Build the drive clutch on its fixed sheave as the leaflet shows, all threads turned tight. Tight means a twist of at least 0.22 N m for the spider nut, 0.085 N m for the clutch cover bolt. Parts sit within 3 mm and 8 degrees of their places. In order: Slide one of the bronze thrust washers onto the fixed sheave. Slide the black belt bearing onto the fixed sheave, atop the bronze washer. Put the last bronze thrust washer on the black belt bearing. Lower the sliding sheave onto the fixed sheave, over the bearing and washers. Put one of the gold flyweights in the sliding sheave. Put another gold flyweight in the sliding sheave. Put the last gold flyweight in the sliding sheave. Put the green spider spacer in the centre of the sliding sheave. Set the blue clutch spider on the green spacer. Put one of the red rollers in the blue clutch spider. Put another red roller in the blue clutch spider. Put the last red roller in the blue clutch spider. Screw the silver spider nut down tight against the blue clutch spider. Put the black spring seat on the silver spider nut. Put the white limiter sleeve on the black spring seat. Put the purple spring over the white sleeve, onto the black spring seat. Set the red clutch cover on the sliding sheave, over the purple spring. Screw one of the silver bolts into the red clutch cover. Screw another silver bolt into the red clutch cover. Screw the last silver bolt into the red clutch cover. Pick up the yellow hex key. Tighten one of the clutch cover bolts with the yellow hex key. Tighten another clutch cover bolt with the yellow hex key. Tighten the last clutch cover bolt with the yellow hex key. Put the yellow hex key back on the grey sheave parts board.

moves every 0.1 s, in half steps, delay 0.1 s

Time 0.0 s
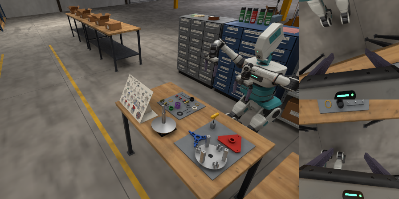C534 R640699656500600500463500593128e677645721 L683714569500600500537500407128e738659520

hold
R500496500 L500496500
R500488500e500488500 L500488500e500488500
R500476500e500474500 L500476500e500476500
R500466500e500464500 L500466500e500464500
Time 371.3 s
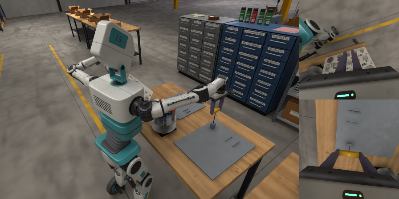C534 R614706513500600501417500445079e564633457 L411679583500600500459500591018e342641573

R484388498e487444495
R464394498500498500500e488440481
R435410496500496500500
R409430495498496502500
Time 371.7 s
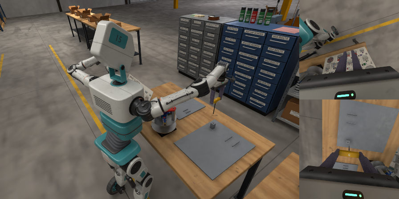C534 R608682513501600501417501444079e562621455 L411679583500600500459500591018e342641573

R392450493498494502500
R386464493500494502500
R382470494500494502500
R382472494498494504500e488476467
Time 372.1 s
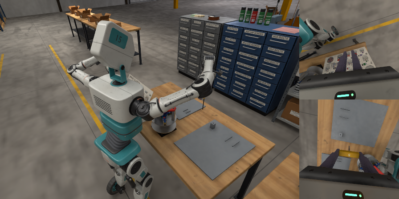C534 R585671512502600501420502440079e560613442 L411679583500600500459500591018e343642573

R382472494498494504500e487474475
R381472496500494504500e486476484
R381472496500494502500e485476490
R381472496e484472498
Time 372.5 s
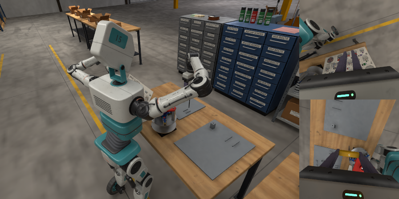C534 R559665510501600501423501437079e557607435 L411679583500600500459500591018e342641573

R381472496498494502500e482468504
R380472494500494504500e479466511
R381472496500494504500e476464515
R381472496500494502500e470462522
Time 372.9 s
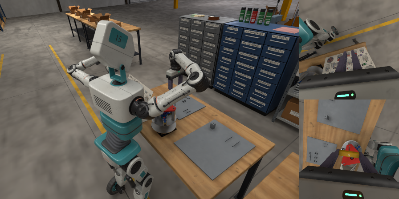C534 R533659509501600501425501434079e553600436 L411679583500600500459500591018e342641573

R381474496500494502500e467460526
R385480496500494504500e465462528
R405494495498496504500e471470528
R427508499498496504500e479480525
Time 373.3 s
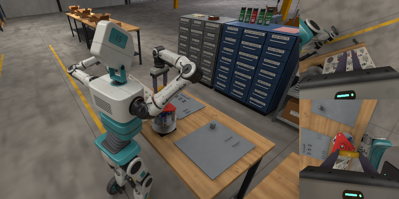C534 R508654507501600501428501430079e545591441 L411679583500600500459500591018e342641573

R458516501
R484516502
R498510500
hold
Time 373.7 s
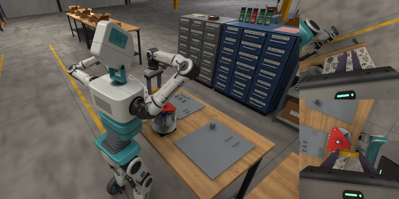C534 R501657507500600500429500429079e542588444 L411679583500600500459500591018e342641573

hold
hold
hold
R497512504502494500500
R493526507502490500500
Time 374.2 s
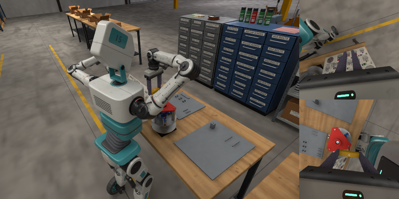C534 R501657507500600500429500429079e543589444 L411679583500600500459500591018e342641573

R493530507500490500500
R495526505500492500500
R497518504
R500514502
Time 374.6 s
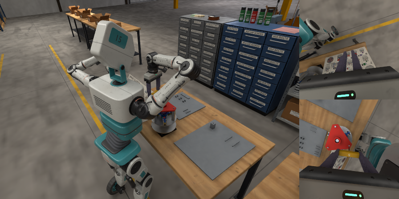C534 R499664508500600501435500424079e544590447 L411679583500600500459500591018e342641573

R500510500
R500508500
hold
hold
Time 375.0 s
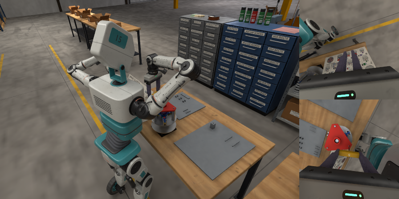C534 R499666508500600501435500424079e544591448 L411679583500600500459500591018e342641573

hold
R500500500500542500500e485484490
R502500500500584500500
R502500500500600500500e467468480
R502500500500600500500
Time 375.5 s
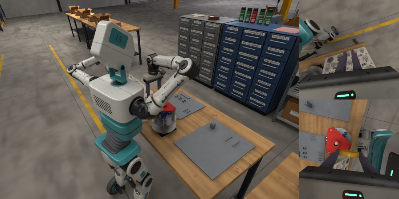C534 R500666508499600500414500449079e542588446 L411679583500600500459500591018e342642573

R502500500500598500500e478480488
R502500498500598498500e496496497
R502500498500600500500e504502500
R502500498500600500500e500500498
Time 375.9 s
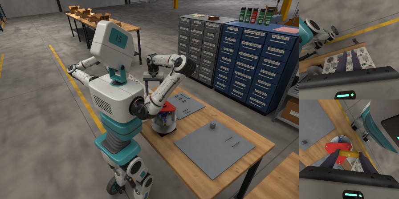C534 R500666508500600501402499522079e537584444 L411679583500600500459500591018e342641573

R502502498498600500500e496498498
R502500498498598500500e500500500
R504500498498592500500e500498500
R502500498498584500500e498498500
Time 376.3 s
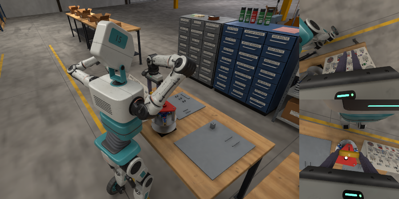C534 R500666508499600501445499583079e537584443 L411679583500600500459500591018e342642573

R502500498498576498500e500500502
R502500498498566498500e498498502
R502500498498552498500
R502500498498540498500e496496498
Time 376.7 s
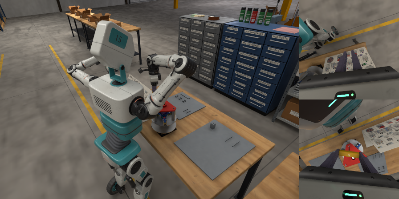C534 R500666508499600501499499600079e537584443 L411679583500600500459500591018e342641573

R504500498500524498500
hold
hold
R502500498500482498500
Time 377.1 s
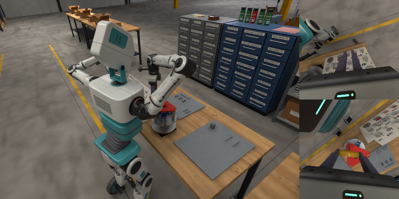C534 R500666508499600501517499598079e537584443 L411679583500600500459500591018e342642573

R502500498500466498500
R502498498498474498500
R502492498
R500488498
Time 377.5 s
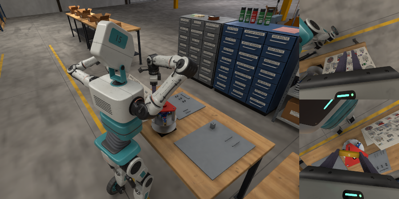C534 R500666508499600501502499600079e539585443 L411679583500600500459500591018e343642573

R500488500
R500492502
hold
hold
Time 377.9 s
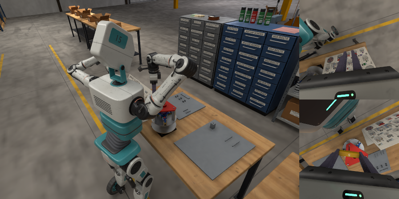C534 R500663508500600500501500600079e538585443 L411679583500600500459500591018e343642573

R503490508502486502500
R508482517502470500500
R518480530500444500500
R523480542500420500500
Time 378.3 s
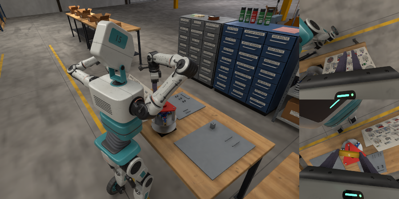C534 R501661509500600501490499599079e540586444 L411679583500600500459500591018e343642573

R528480551500404498500
R531480557502394498500e518528550
R529480559502390500500e516528548
R531482557502390500500e514532549
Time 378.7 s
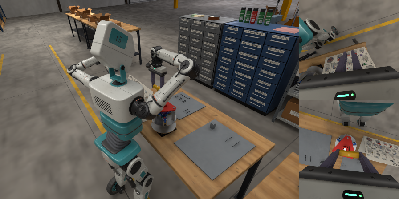C534 R507657520500600501428499569079e545592454 L411679583500600500459500591018e343642573

R531486557502390498500e512534549
R529492555504394498500e508532547
R524502548502410500500e505530540
R518510536502430500500
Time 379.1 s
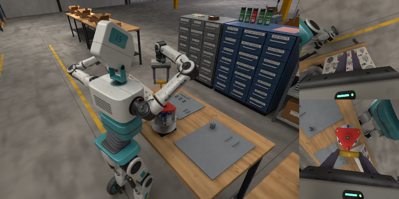C534 R514654533499600501400499493079e547600466 L411679583500600500459500591018e342641573

R513516521502458500500
R505516507502484498500
R500510500
hold
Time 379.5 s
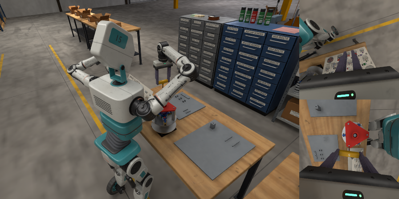C534 R517657538499600502409500460079e548604470 L411679583500600500459500591018e342642573

hold
hold
hold
R497512504498498500500
R495526509498494500500
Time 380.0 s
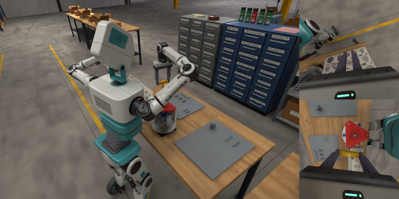C534 R516657538499600502409500460079e548604470 L411679583500600500459500591018e342642573

R495530509498494500500
R497526504500496502500
R498520502
R500514502500498500500
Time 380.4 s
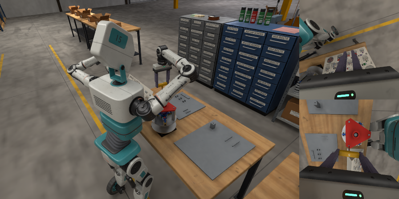C534 R515663539499600501410499456079e549607472 L411679583500600500459500591018e342642573

R500510500
R500508500
hold
hold
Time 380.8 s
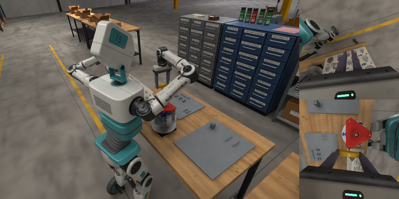C534 R516665539499600501410499455079e549608472 L411679583500600500459500591018e342642573

R500502500
hold
hold
R500500500500548500500
R500500500498598500500e489474491
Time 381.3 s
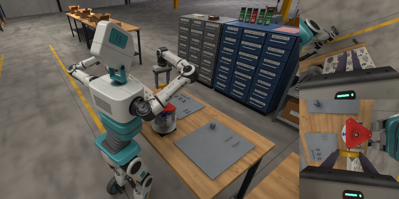C534 R516666539499600501408499460079e550608472 L411679583500600500459500591018e342642573

R500500500498614500500
R500500500498614500500
R500500498498612500500
R500500498498612500500e480470488
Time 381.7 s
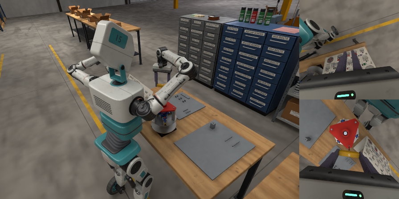C534 R516666539499600500410499544079e547603471 L411679583500600500459500591018e342641573

R498500498498612500500
R498500498498614500500
R498500498498614500500
R500500498498614502500
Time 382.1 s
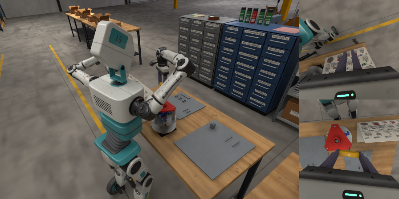C534 R516666539499600501475499597079e543596468 L411679583500600500459500591018e343642573

R500500498498614502500e471466493
R498500500498610500500
R498500500498598500500
R498500500498586500500
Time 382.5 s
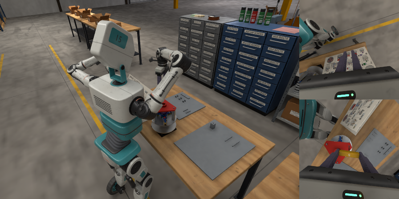C534 R516666539499600501556500583079e536589467 L411679583500600500459500591018e342641573

R498500498498576502500
R498500498498566502500
R498500498498552502500e475482497
R498502498500540502500e458472499
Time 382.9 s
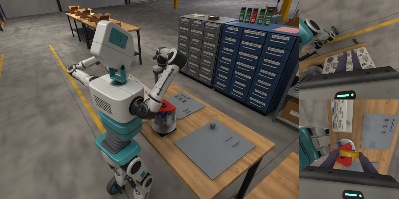C534 R515666539499600500591500542079e531585466 L411679583500600500459500591018e342641573

R498500500500524500500
hold
hold
hold
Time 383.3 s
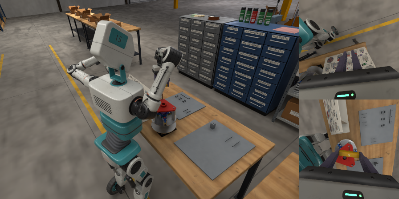C534 R515666539500600500596500529079e525581466 L411679583500600500459500591018e342641573

R500500500500482502500
R498500500500464502500
R500498500500474502500
R500492498500492502500
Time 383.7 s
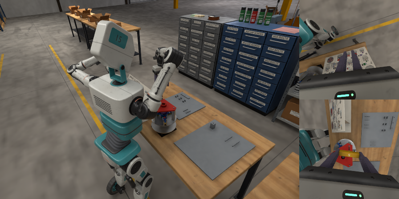C534 R515666539500600500590500543079e527582466 L411679583500600500459500591018e342641573

R498488498
R498486500
hold
hold
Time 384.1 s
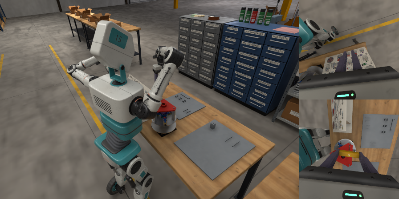C534 R515663539499600501590501544079e527582465 L411679583500600500459500591018e342641573

hold
R503492496500488500500
R507486491500470500500
R512486484500446500500
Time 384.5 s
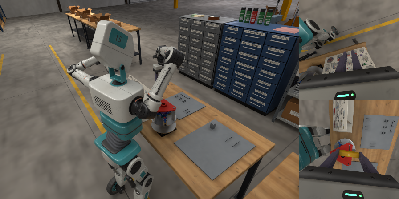C534 R516662538499600501586501551079e528582465 L411679583500600500459500591018e342641573

R515486476500424500500e530512478
R519486472500408500500
R521486469500398498500
R523488469500394498500
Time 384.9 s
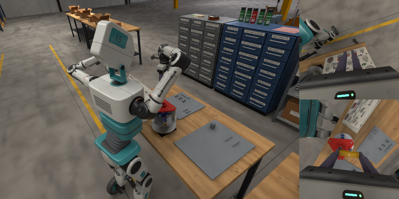C534 R519659533499600500541500591079e534585460 L411679583500600500459500591018e342641573

R523490469498394500500
R523490469500394500500
R521490469500392500500e533526472
R521488469500392500500e527524475
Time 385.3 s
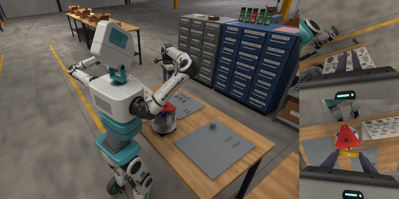C534 R524657526500600500462500592079e544592455 L411679583500600500459500591018e342641573

R523490469500394500500e529528474
R523492469500394500500
R521492469500394500500
R521492469500394500500
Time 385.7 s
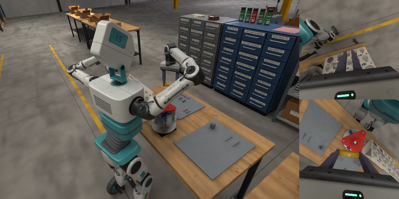C534 R529655519500600500406500535079e551598449 L411679583500600500459500591018e342641573

R523494469500394500500e521530475
R521498469500394500500e519528476
R519500470500398500500e519530478
R517506476500414500500e516528482
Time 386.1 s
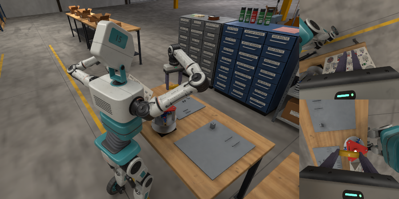C534 R534654513500600501410500456079e556605444 L411679583500600500459500591018e342641573

R514512482498434500500e512524486
R507516489498462500500e507514493
R502516496500486500500
R500510500500496500500
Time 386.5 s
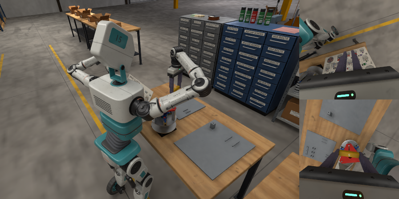C534 R536656509499600500435500424079e559610441 L411679583500600500459500591018e342641573

hold
R500500500
hold
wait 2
R496512502500498500500
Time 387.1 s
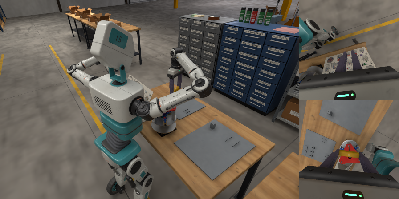C534 R536657509499600500436500423079e559611440 L411679583500600500459500591018e342641573

R495526505500496500500
R495530505500496502500
R495524505500496502500
R496518502
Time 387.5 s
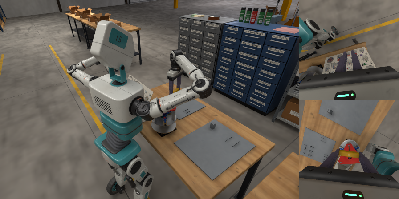C534 R535662510499600500438499422079e560613441 L411679583500600500459500591018e342641573

R498514502
R500510500
R502508498
hold
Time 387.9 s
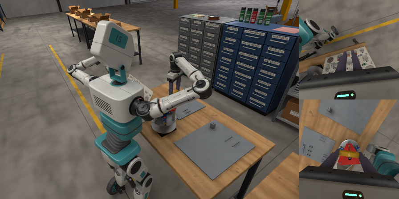C534 R535665510499600500439500421079e561614441 L411679583500600500459500591018e342641573

R500508500500500500500
hold
hold
R502496500
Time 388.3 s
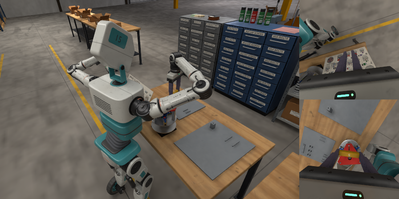C534 R535665510499600501439500421079e561614441 L411679583500600500459500591018e342641573

R502484498
R503472496
R505468495
R505476495
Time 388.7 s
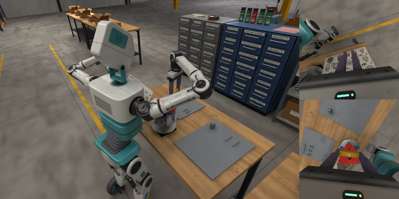C534 R535662510499600501439500421079e560613441 L411679583500600500459500591018e342641573

R504486498
hold
hold
hold
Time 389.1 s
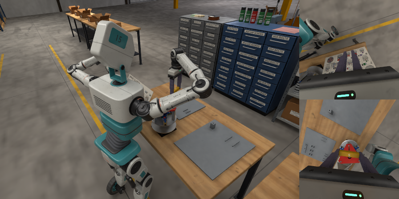C534 R536658509499600501439500421079e560612440 L411679583500600500459500591018e342641573

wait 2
R498512502500498500500
R495524505500496500500
R495526505
R497520504500498500500
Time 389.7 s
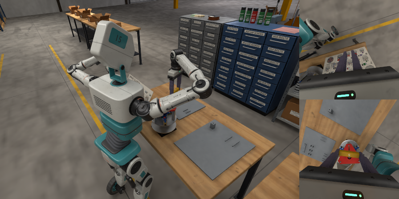C534 R536661510499600500440500420079e560613441 L411679583500600500459500591018e342641573

R498516502e500500500
R498514502
R500508500
R500508500
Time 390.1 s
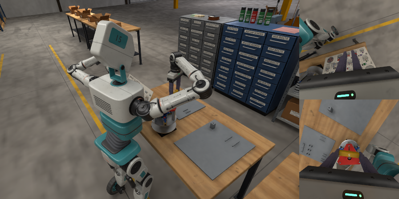C534 R535665510499600500441500419079e560614441 L411679583500600500459500591018e342641573

R500504500
hold
hold
R500502500498548500500
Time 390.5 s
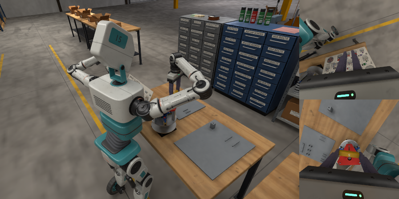C534 R535666510499600500441500420079e561614441 L411679583500600500459500591018e342641573

R500502500498596500500
R500500500498612500500e489476491
R500500500498614500500
R502502500498614500500
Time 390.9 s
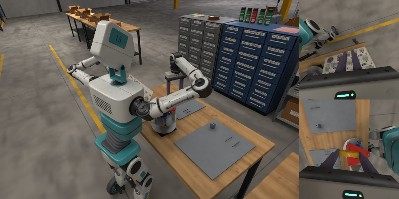C534 R535666510499600500403499476079e559611440 L411679583500600500459500591018e342641573

R500502500500614500500
R500500500500614500500e487476491
R500502500498614500500
R500502500498614500500
